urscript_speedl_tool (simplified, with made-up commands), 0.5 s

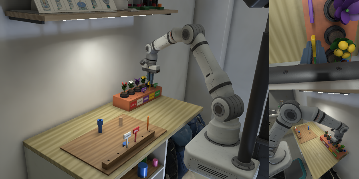R 121 534 1593, 0 100 -1, -78 0 62, 7. Base. Camera 665, 1 35 94, 100 -3 0

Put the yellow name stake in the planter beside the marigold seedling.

speedl(in_tool([-0.001, -0.001, 0.052, 0.00, 0.00, 0.00]), a=5)
rq_move(241)
set_base([0.000, 0.000, 0.000])
